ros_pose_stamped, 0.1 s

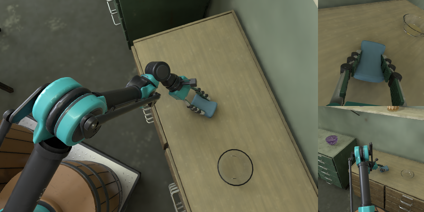R 543 627 647, 81 1 -59, 2 -100 0, 50. Camera 494 337 1626, -11 20 -97, 90 44 -1
pose: {position: {x: 0.5435, y: 0.6269, z: 0.6474}, orientation: {x: -0.891, y: -0.009, z: -0.454, w: 0.002}}
gripper: {position: 0.0501}

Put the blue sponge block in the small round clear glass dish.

pose: {position: {x: 0.5442, y: 0.6268, z: 0.6526}, orientation: {x: -0.891, y: -0.010, z: -0.453, w: 0.004}}
gripper: {position: 0.0480}
